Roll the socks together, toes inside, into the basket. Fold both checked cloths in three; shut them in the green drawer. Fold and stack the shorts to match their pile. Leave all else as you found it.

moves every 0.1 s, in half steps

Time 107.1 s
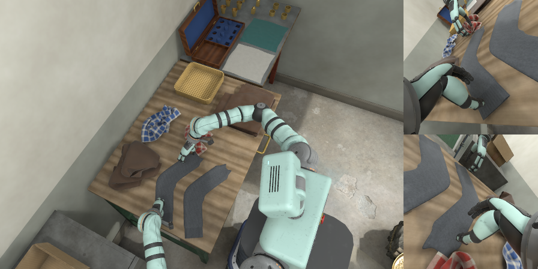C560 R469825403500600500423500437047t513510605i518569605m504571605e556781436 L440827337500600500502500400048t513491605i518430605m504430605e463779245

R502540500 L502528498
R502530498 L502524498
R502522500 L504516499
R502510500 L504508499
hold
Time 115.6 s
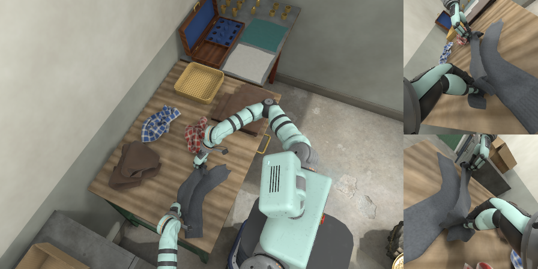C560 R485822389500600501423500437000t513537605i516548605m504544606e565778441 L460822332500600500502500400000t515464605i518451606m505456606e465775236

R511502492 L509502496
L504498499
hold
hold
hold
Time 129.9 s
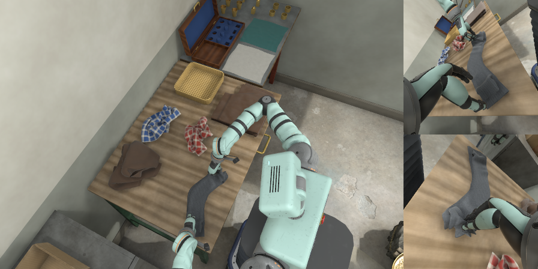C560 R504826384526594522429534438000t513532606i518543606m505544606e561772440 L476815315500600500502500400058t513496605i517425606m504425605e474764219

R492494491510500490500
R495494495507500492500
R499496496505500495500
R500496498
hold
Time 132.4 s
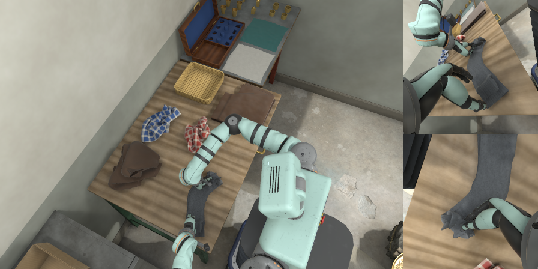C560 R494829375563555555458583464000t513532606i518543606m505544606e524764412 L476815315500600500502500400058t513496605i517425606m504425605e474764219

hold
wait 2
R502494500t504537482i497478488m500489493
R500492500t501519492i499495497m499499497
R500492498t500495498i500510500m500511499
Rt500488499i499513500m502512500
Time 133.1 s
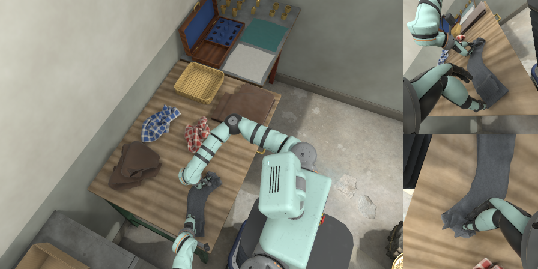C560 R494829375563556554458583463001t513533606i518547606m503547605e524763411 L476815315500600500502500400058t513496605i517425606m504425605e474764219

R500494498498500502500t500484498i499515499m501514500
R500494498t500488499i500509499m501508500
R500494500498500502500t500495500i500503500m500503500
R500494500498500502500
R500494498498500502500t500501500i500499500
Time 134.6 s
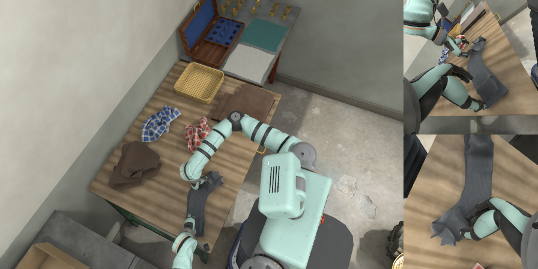C560 R489824371554570547447571454027t513520605i518559605m503559605e527763416 L476815315500600500502500400058t513496605i517425606m504425605e474764219

R504480501485500517500e527514531
R505480503485500517500
R505480505483500518500
R507482505483500518500
R509482506485502517500
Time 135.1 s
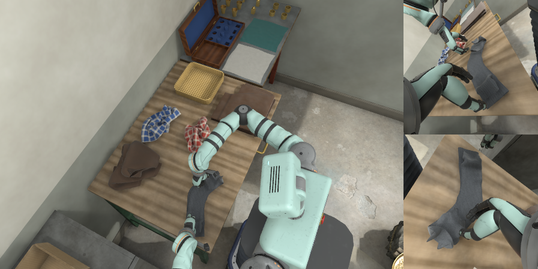C560 R489819371539586534436551443027t513520605i518559605m503559605e535766425 L476815315500600500502500400058t513496605i517425606m504425605e474764219

R509482506485500517500
R509482506483500518500
R512484508485500517500
R512486510487500515500
R512488508488500513500
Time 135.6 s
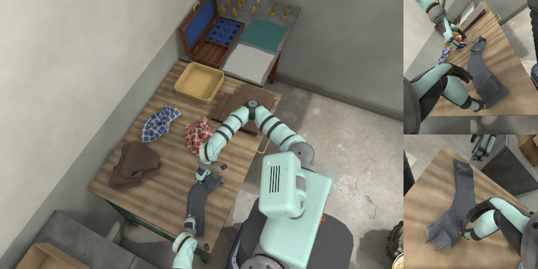C560 R491815373524595521428532438027t513520605i518559605m503559605e546769433 L476815315500600500502500400058t513496605i517425606m504425605e474764219

R509490506491500508500
hold
hold
R502498500500500500500
hold
R504496501t500497500i500503500m500503500
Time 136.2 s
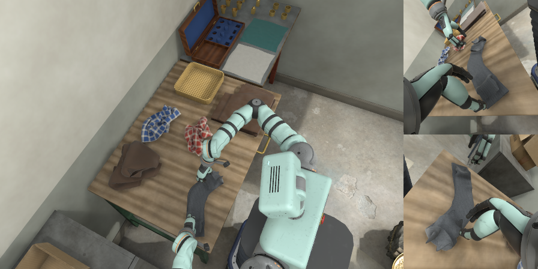C560 R492814374520596517427527437027t513520605i518559605m503559605e549770435 L476815315500600500502500400058t513496605i517425606m504425605e474764219

R509496506498500502500t500492500i500509500m500509500
R517498511t500487500i500514500m500514500
R524500517497500505500t500487500i500513500m500513500
R529498520495500505500i500508500m500508500
R534498524495500505500
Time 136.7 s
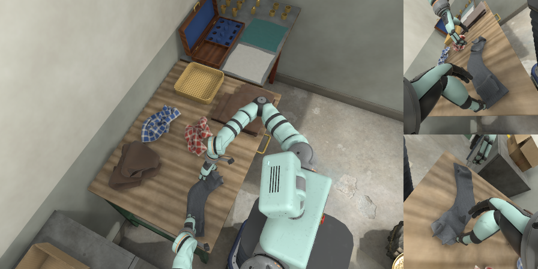C560 R496815377517597515427522436056t513506605i518574605m503574605e557770439 L476815315500600500502500400058t513496605i517425606m504425605e474764219

R534500526495500505500
R532500526495500505500
R531502522497500505500
R529502520497500505500
R527502521495500505500
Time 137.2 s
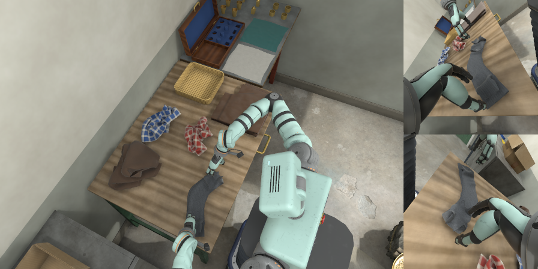C560 R505815384512599511425516435058t513504605i518575605m503575605e571770443 L476815315500600500502500400058t513496605i517425606m504425605e474764219

R529504520495500505500
R527504521495500507500
R525506519495500507500
R524506517495500505500
R522506516495500505500
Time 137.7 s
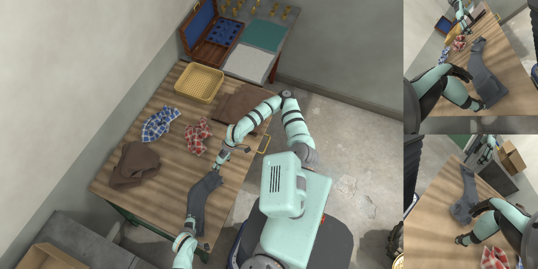C560 R511817389505600506425508435058t513504605i518575605m503575605e585769445 L476815315500600500502500400058t513496605i517425606m504425605e474764219

R519508514495500505500
R519514514495500505500
R522520516497500505500
R519526512497500505500
R514530509495500505500
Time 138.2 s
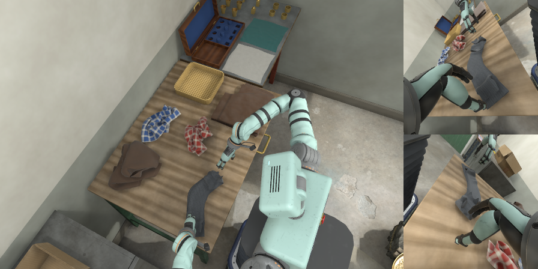C560 R516823394500600501425501434058t513504605i518575605m503575605e595769445 L476815315500600500502500400058t513496605i517425606m504425605e474764219

R507532505
R500534500497500505500
R497534495495500505500
R494528491495500505500
R489512488494500509500
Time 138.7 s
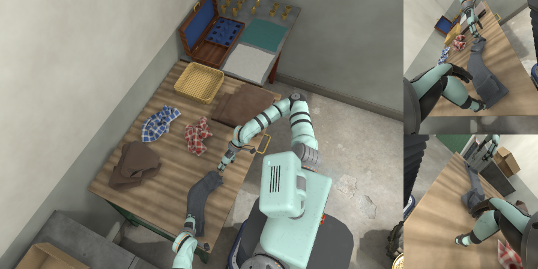C560 R516833393496600497425495434058t513504605i518575605m503575605e597775444 L476815315500600500502500400058t513496605i517425606m504425605e474764219

R485496485490500512500
R482486483488500513500
R482480481489500515500
R484478483487500517500
R487480484487500517500
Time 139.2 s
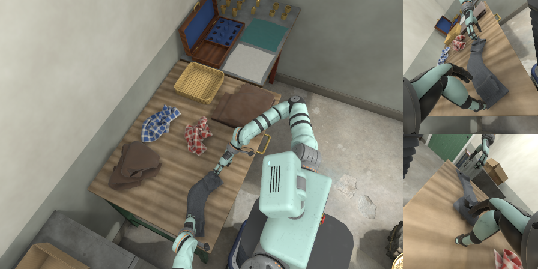C560 R510829389483598486427478436058t513504605i518575605m503575605e597779444 L476815315500600500502500400058t513496605i517425606m504425605e474764219

R484486483487500515500
R479494480487500515500e494538491
R477498478490500512500e490542490
R477500478492500510500
R479504480493500508500
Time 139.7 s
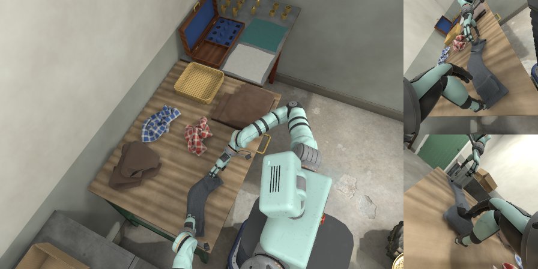C560 R504828383472593475430463439058t513504605i518575605m503575605e596787441 L476815315500600500502500400058t513496605i517425606m504425605e474764219

R482510483495500505500
R487510486497500505500
R492508489
R497504495
hold
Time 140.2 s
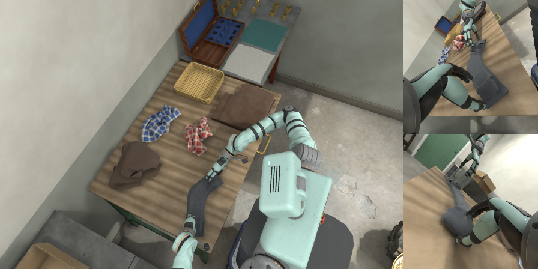C560 R500831380469591473432459440058t513504605i518575605m503575605e593793440 L476815315500600500502500400058t513496605i517425606m504425605e474764219

R502496498
hold
hold
R502498500502500498500
R502500500505500495500
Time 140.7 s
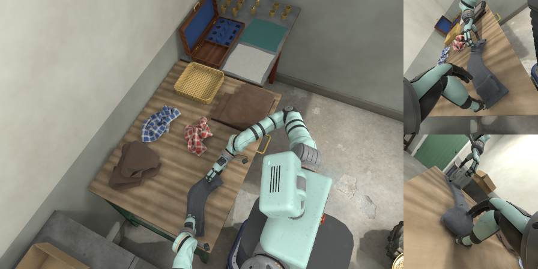C560 R500831380470592473431460440058t513504605i518575605m503575605e593793440 L476815315500600500502500400058t513496605i517425606m504425605e474764219

R500502498507500492500
R499502496508500490500
R502502498510500490500
R500502498510500490500
R500502498510500488500
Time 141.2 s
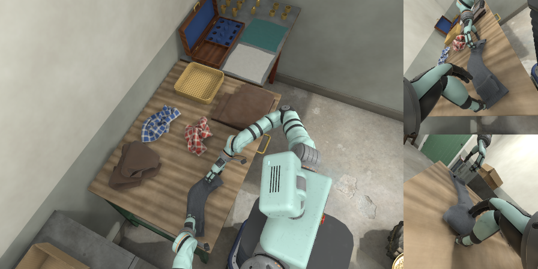C560 R500833380478596481428471437058t513504605i518575605m503575605e588792440 L476815315500600500502500400058t513496605i517425606m504425605e474764219

R500502498510500490500
R500502500509500492500
R502500500505502493500
hold
hold
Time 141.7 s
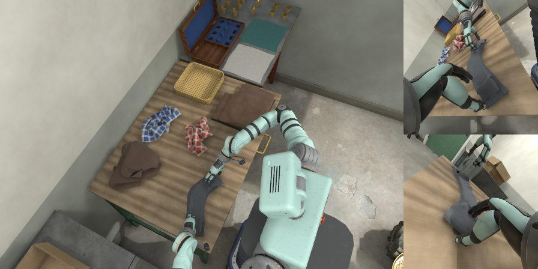C560 R500834380485598487426480436058t513505605i518575605m503575605e584791440 L476815315500600500502500400058t513496605i517425606m504425605e474764219

R504498501497500505500t500502500i500498500m500497500
R507498505494500509500t500505500i500495500m500495500
R509498504494498509500m500495500
R507500503492498510500t500505500i500495500m500495500
R502500502490500510500t500504500i500495500m500495500
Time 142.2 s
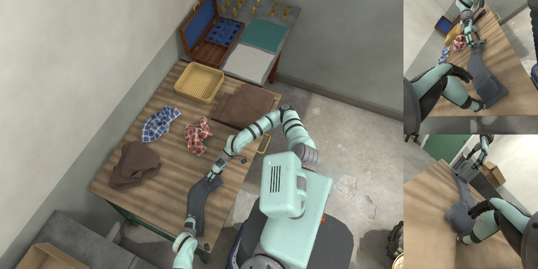C560 R501833380479596482428472437049t513508605i518570605m503570605e589791441 L476815315500600500502500400058t513496605i517425606m504425605e474764219

R502502502492500510500t500504500i500495500m500495500
R504502499492500510500t500504500i500495500m500495500
R504502499492500510500t500504500i500495500m500495500
R502504500492500510500t500504500i500495500m500495500
R502504502492500510500t500504500i500495500m500495500
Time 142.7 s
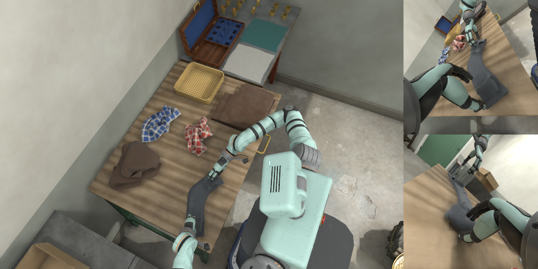C560 R501833381471593475431462439035t513514604i518562605m503562605e593792440 L476815315500600500502500400058t513496605i517425606m504425605e474765219

R502504500490500510500t500504500i500495500m500495500
R502504500490500510500t500504500i500495500m500495500
R502504500492502512500i500494500m500495500
R502504500492502512500t500502501i500494500m500494500
R502504500492500510500t500502501i500494500m500494500
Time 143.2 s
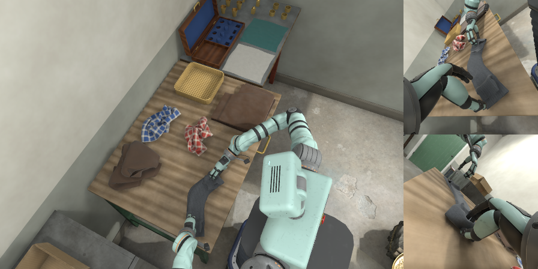C560 R502833381463587468434451443020t513522604i518554606m503554606e598795438 L476815315500600500502500400058t513496605i517425606m504425605e474764219

R502504500492500510500t500502501i500494500m500494500
R502506500492500510500t500503501i500494500m500494500
R502506500492500510500t500503501i500494500m500494500
R500504498492500510500t500502500i500493499m500494499
R497504496492500510500t500503500i500492499m500493499
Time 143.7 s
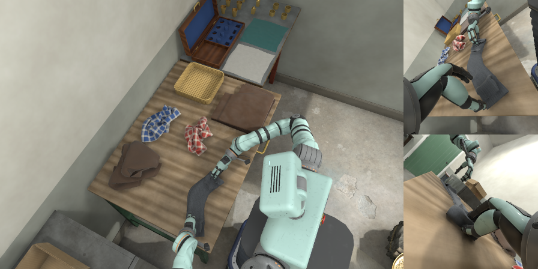C560 R502834381456581462439442446006t513529604i518547606m503547606e603803433 L476815315500600500502500400058t513496605i517425606m504425605e474764219

R497504496492500510500t500501500i500492498m500493499
R499502496494500509500t500499500i500496499m500493499
R500504498495502505500t501512497i498489496m501493497
Rt503524490i497481491m501490493
Rt504533483i497475487m501487491
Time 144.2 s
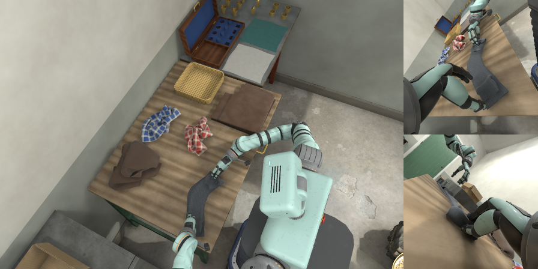C560 R502834381451576458442435450003t513529604i518545606m503544607e605809429 L476815315500600500502500400058t513496605i517425606m504425605e474765219

R498502498500500502500
R500502498
Ri497475487
Rm499485492
R500496498503500495500t504532483
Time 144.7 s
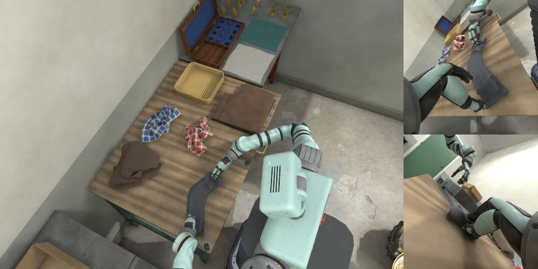C560 R501834381451576458443435450002t513530604i518545606m505545606e605810428 L476815315500600500502500400058t513496605i517425606m504425605e474764219

R499490496508500490500i497474486
R497484496512500487500e467436548
R497478495515500485500e456418552
R497474495516500480500e451412547
R497472495516498478500e450424533
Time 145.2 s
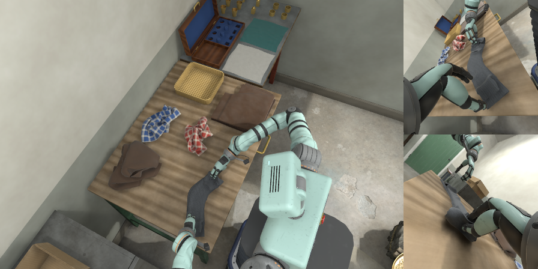C560 R500830380462586467435450443002t513529604i518544606m505544607e596791440 L476815315500600500502500400058t513496605i517425606m504425605e474764219

R496474493518500478500
R496474491518500480500
R492476491518500480500
R492478491518500478500
R490476490518500478500
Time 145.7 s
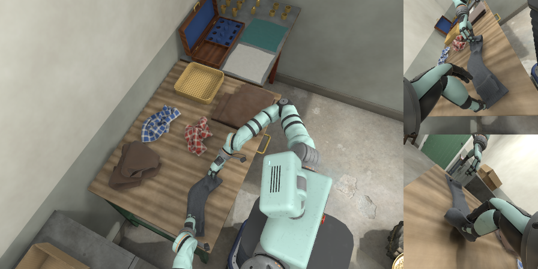C560 R499825379480597483427474436002t513529605i518543606m505543606e583781443 L476815315500600500502500400058t513496605i517425606m504425605e474764219

R489476488518500478500t504534482m500486492
R491478488520500477500
R491480488520500479500
R487482488518500480500t505535482m502486492
R487484488518500478500
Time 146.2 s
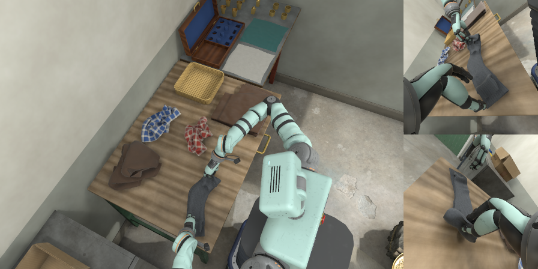C560 R496820376500600501425501434002t512528605i518542606m502542606e566774442 L476815315500600500502500400058t513496605i517425606m504425605e474764219

R489486486518500478500
R489488486518500480500
R487490486520500479500
R485492487520500477500
R485494485518500478500
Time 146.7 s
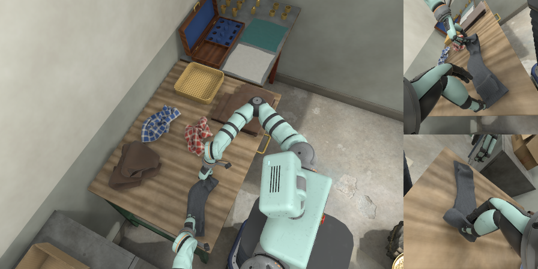C560 R493818374519597517427526437002t512527605i518541605m503541606e549766435 L476815315500600500502500400058t513496605i517425606m504425605e474764219

R487494484518500480500i497477487
R487494484518500480500t505537481
R484494483518500480500
R484496483518500480500
R482496483518500480500
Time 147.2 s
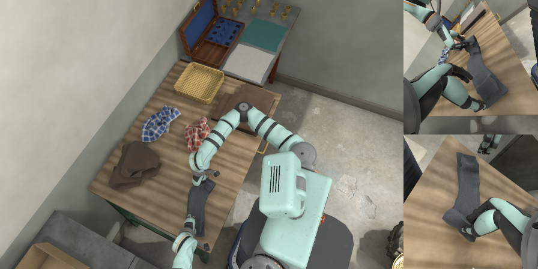C560 R489817369540585535436553444002t512527605i518540605m503541605e533759423 L476815315500600500502500400058t513496605i517425606m504425605e474764219

R482498483517500482500
R484498483517500482500
R489498488513500485500
R494498491509500492500
R497498496505500497500m501488493
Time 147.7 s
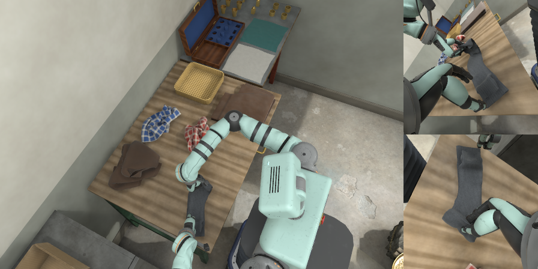C560 R485817366552572546446570453001t512526605i518540605m503540605e523755410 L475815315500600500502500400058t513496605i517425606m504425605e474764219

hold
R502496502
hold
hold
hold
R499498496502498498500
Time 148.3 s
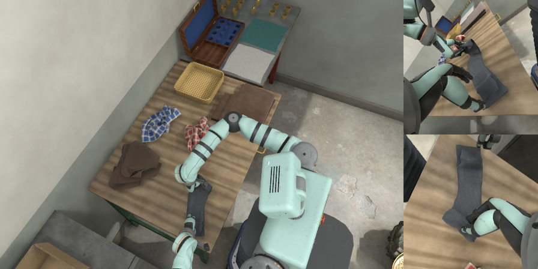C560 R484817366553571546446570454001t512526605i518540605m504540605e523755409 L476815315500600500502500400058t513496605i517425606m504425605e474764219

R496498493503498495500
R494500489505498495500
R491502488507496492500
R489504486509496492500
R489504486509496492500
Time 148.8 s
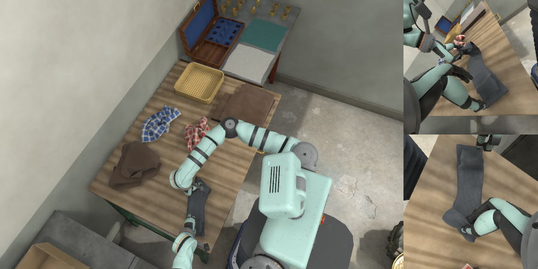C560 R482817363555566551451575456001t513526605i518540605m504540605e518756401 L476815315500600500502500400058t513496605i517425606m504425605e474764219

R491504488510494490500
R493506485508494490500
R493508485507494492500
R493508487507494494500
R494510489507494496500
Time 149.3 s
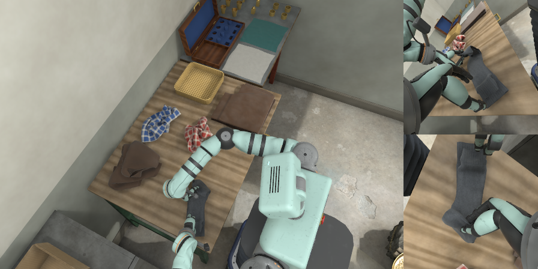C560 R479820359558556559461583460001t513526605i518540605m504540605e514758390 L476815315500600500502500400058t513496605i517425606m504425605e474764219

R496514489505494497500
R496516489504494497500
R496514491504494497500
R499514494
R504512499502496500500
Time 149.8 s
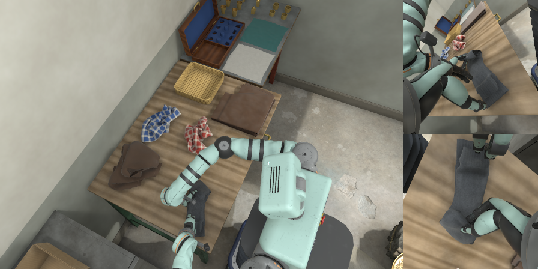C560 R477825356557551564466586462001t513526605i518540605m504540605e512762383 L476815315500600500502500400058t513496605i517425606m504425605e474764219

R507510505
R510508508498498502500
R513506512496500503500
R515506513
R515504513498500502500
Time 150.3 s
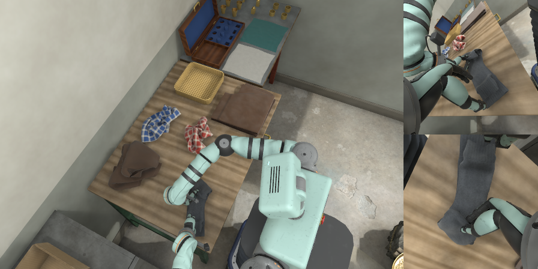C560 R479828358555552565466585460001t513526605i518540605m504540605e513763387 L476815315500600500502500400058t513496605i517425606m504425605e474764219

R512502510
R507500505
hold
R502496502
hold
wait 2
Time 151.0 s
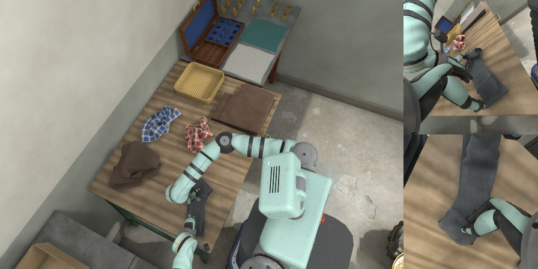C560 R480828360555553564465585460001t513526605i518540605m504540605e514763389 L476815315500600500502500400058t513496605i517425606m504425605e474764219

R502494500498500500500t504535484i497481490m501491495
R500492498496500503500t502520492i499497498m500502498
R499492496t500502498i500512501m500512501
R499494496498500502500t500495499i500518501m500514501
R499494496496500503500t500492499i500518499m501515500
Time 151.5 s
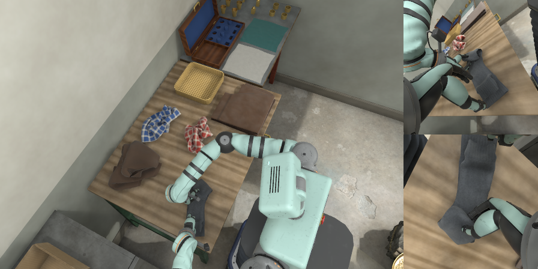C560 R479827359554556563463583458014t513525604i518552606m503551605e514763390 L476815315500600500502500400058t513496605i517425606m504425605e474764219

R500494498t500492500i500512499
R500494498498500502500t500497500i500504500m501505500
R499494496496500503500i500499500
hold
Ri500499500
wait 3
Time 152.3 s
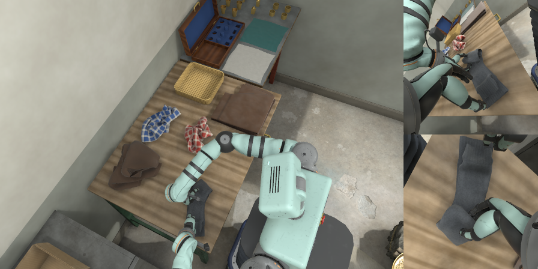C560 R478827358553558562462582456026t513520604i518558605m504559605e514763390 L476815315500600500502500400058t513496605i517425606m504425605e474764219

R499494494498500502500t500497500i500504500m500503500
R494492489495500505500t500491500i500509500m500509500
R491488488491500508500t500486500i500514500m500514500
R491482488490500510500t500485500i500514500m500515500
R494474491486500513500i500510500
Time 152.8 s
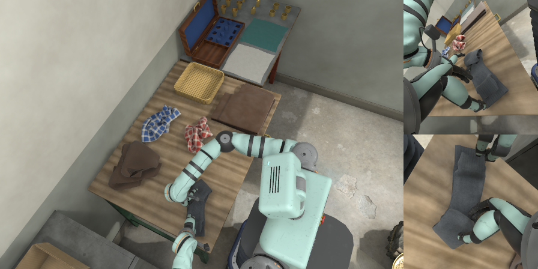C560 R476825355550564558458577452051t513508604i518571605m504572605e514762391 L476815315500600500502500400058t513496605i517425606m504425605e474764219

R499470496481500516500
R502468500479500519500
R502468502479500519500
R505474503479500517500
R507484505479500517500
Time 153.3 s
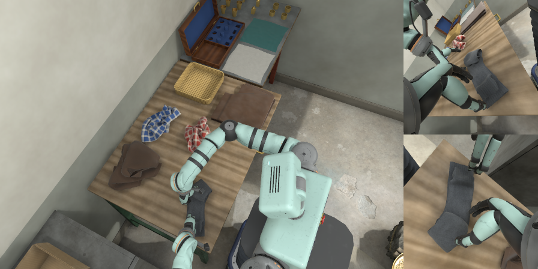C560 R475818354537581545447558439061t513503604i518576605m504577605e519760403 L476815315500600500502500400058t513496605i517425606m504425605e474764219

R508490507479498517500
R511492512479496517500
R516492517479496517500
R521494520479498517500
R523494524479498517500
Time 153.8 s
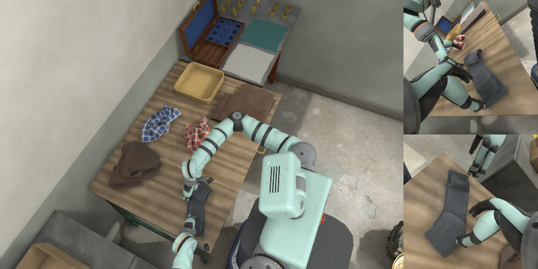C560 R477817357522594527440535428061t513503604i518576605m504577605e529766418 L476815315500600500502500400058t513496605i517425606m504425605e474764219

R526494525479496517500e554540552
R529496529479496515500
R531498532479498515500
R532498534481498514500
R529498533482498514500
